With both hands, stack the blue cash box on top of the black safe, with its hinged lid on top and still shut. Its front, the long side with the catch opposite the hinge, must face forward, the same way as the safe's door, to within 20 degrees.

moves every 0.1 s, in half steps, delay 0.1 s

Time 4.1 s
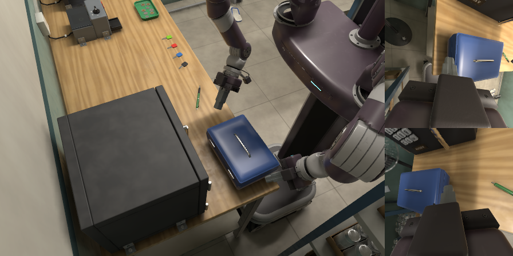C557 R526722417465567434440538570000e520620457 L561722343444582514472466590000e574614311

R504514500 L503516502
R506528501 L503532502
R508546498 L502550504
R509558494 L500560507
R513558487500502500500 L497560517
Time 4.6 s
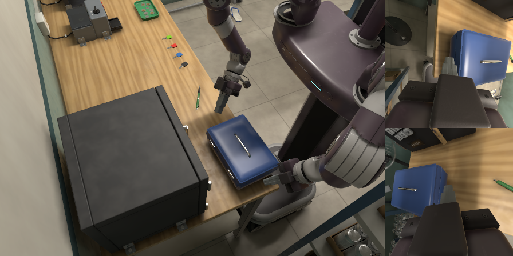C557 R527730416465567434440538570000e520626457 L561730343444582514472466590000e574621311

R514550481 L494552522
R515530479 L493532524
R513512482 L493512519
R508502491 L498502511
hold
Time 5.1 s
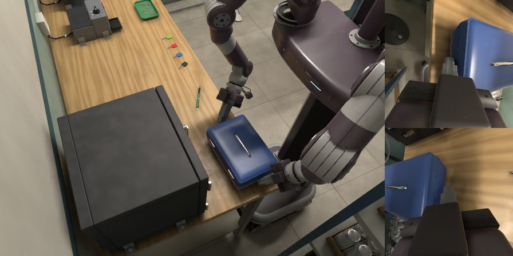C557 R530739411465567434441538571000e523637448 L559740348444582514472466590000e569632318

L502498501
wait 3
R500498500
L500498500
hold
hold
L499498502
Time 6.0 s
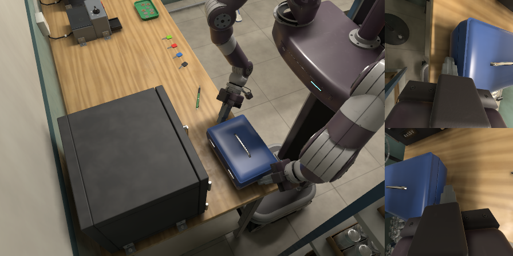C557 R530739411465567435441538571000e523637447 L558740348444582514472466590000e568632318

R502500497 L499500506
R504502493 L498502511
R506500490 L496502514
R505498491 L497502517502500501500
R506490494 L496494514
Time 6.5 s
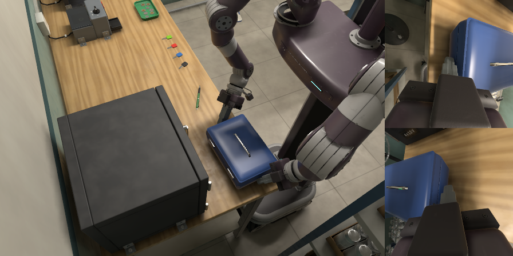C557 R530739410465567435441538571000e523638445 L558740349444582513472466590000e566632321

R505480496 L498482515
R507466493497498501500 L496466514
R511454490 L499452513
R512454488 L499452513
R510464487 L498462515
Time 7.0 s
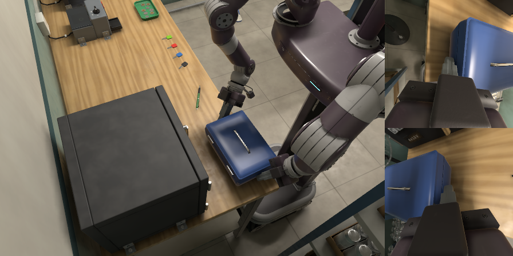C557 R530733409464567436442537572000e523632442 L557735351444582512471467590000e564627323

R510476487 L498476515
hold
L498494515
L498496515
hold
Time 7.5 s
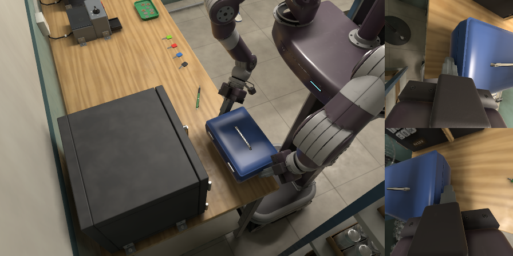C557 R530728409463568436442537573000e522627441 L557730350444582511470468590000e563623323

hold
R506488487 L492488514
R499474483496496500500 L480474509505506503500
R489450479496498500500 L469452505505508503500
R486428477496502500500 L460428501505510503500
R481410477 L458410500505510503500
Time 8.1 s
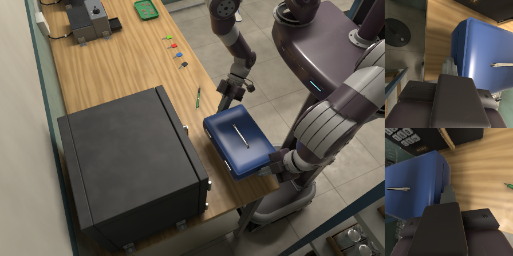C557 R527721408462568437443536574000e522621440 L553723349444582512472468590000e562616324

R483398478494498499500 L462398505505508503500
R484392481 L469390509
R489388484 L476388513
R492388486 L480388514
R497386486 L483388516
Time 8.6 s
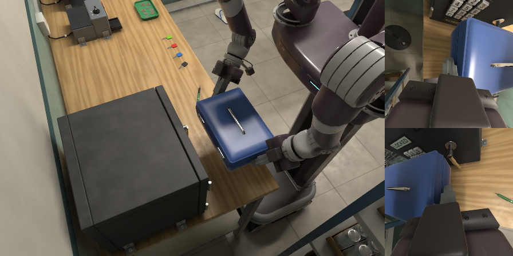C557 R521695407461568438445536575000e525592439 L546696347445583514474468591000e565584330

R495386485 L482388515
R491386485 L480388514
R479390480 L469392509
R465396474 L451398503
R445410467 L433414494
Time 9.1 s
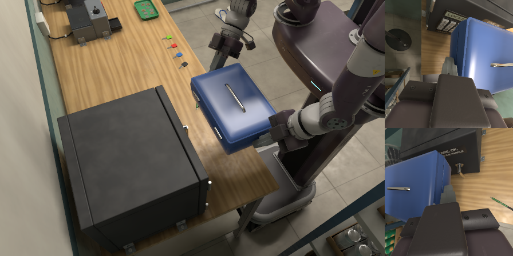C557 R516666406461568438445536575000e542561444 L541667346445583514473467591000e582554344

R427426458 L415430486
R413446451 L400450479
R406464447 L393466476
R402478445 L391480475
R404486446 L394488475
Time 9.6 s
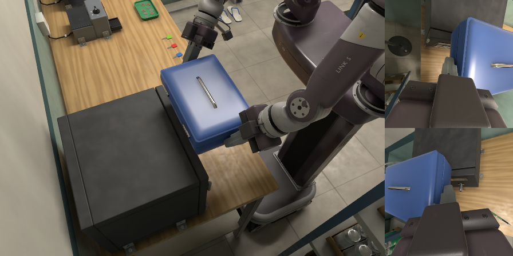C557 R493653398462569438444536575000e547551444 L518654338446583514473467591000e585548348

R406490447 L395490476
R406490447 L395490476
R404490446 L395492476
R405492444 L393494476
R407496445 L394500477
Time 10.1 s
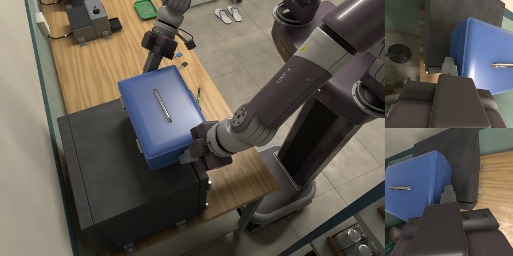C557 R466653387462569438444536574000e533559438 L490654328445582514474467591000e571559342

R411502446492498502500 L399506478
R425514450 L412516483
R440524456 L428526491
R463530465 L451532500
R486532473 L474536512
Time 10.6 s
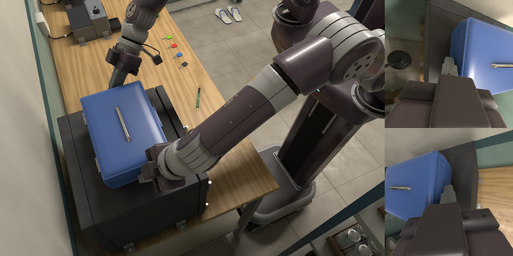C557 R443659378461568438444536574000e519575433 L468660319445583514474467591000e557577337

R503526480 L489530519
R510518483 L496520521
R513508482 L498514522503504502500
R511504481
hold
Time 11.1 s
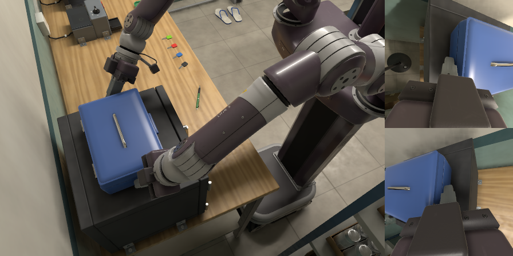C557 R442665377460567438445537575000e516582431 L466664318444582514475468591000e554584335

hold
R510498483 L500514516
R503496499 L505514499
R495494520 L515512479
R489486545 L525496459
R492482551 L529480457
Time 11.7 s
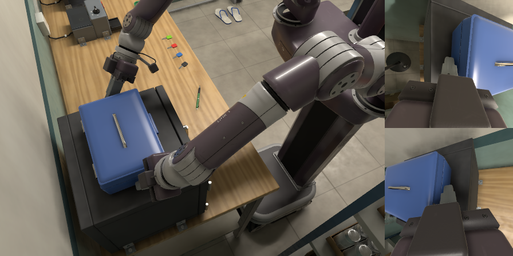C557 R441665379462567436444538573000e515583433 L467666316445582516476466591000e554585334

R497484536500500500500 L523482474
hold
L503498499
hold
R503496502500500500540 L504496500500500500540
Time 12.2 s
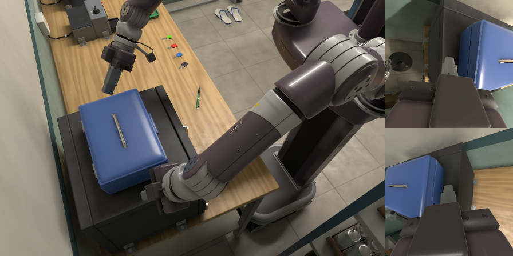C557 R439663386462567436444538573000e514581437 L471664310444581516476465591000e556584330

R513484517500500500540 L521484496500500500540
R523472535500500500540 L540472492499500502540
R543460548500500500540 L565460497499500502540
R562456552500500500536 L580454507500500500540
R576456549 L587454518501500498525
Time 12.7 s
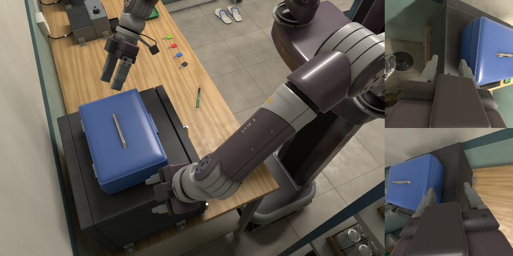C557 R443658391462567436444538573080e518574441 L478659309444581516476466591069e561576331

R579460544 L585458526
R573466533 L576466530
R564472525 L563472527
R548482518 L546480521
R530488512 L529488513
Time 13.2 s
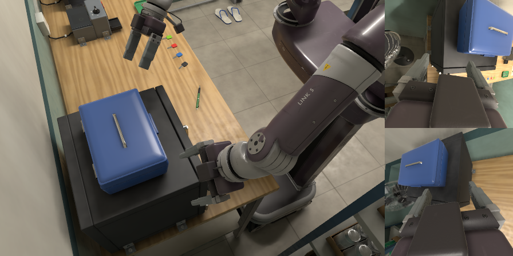C557 R462648402461566436444538573094e531559447 L498649315444581516476466591094e575558336

R516494505 L515494507
hold
hold
L503498502
hold
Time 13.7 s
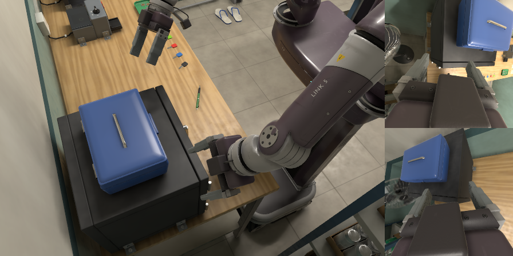C557 R466647403462566436444539573094e534556448 L502648316444581516476466591094e578556337

L503498502
R505496503
hold
hold
hold
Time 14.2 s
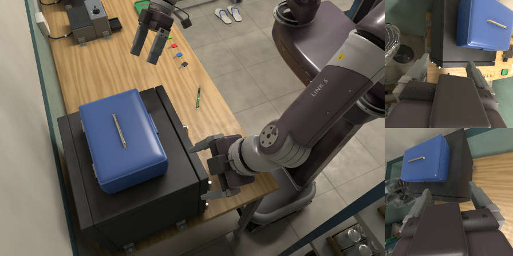C557 R466646404462566436444539573094e534556448 L502648316444581516476466591094e578556337

hold
hold
hold
hold
hold
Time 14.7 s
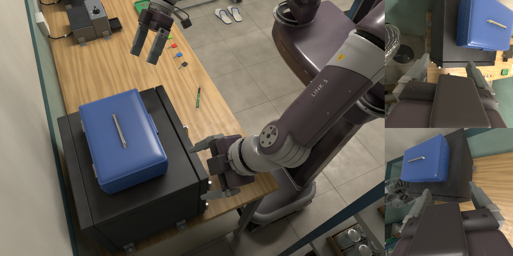C557 R466646403462566436444539573094e534556448 L502648316444581516476465591094e578556337

hold
hold
hold
hold
hold
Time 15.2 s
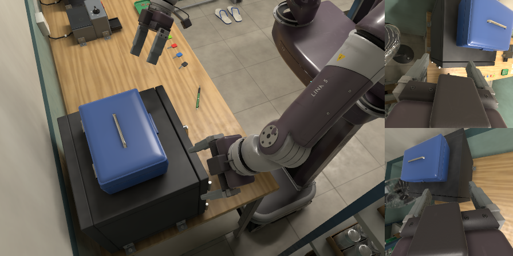C557 R466646403462566436444539573094e534556448 L502648316444581516476465591094e578556337

done
